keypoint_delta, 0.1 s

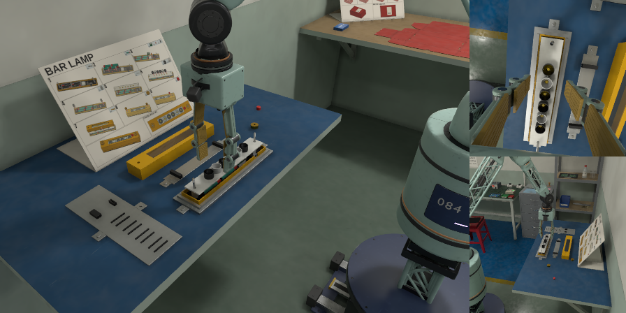R -49 541 769, 0 100 0, -80 0 60, 74. Base. Camera 1408, 0 58 82, 100 0 0

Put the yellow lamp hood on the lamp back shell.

R471488532500500500500500500 B500500500
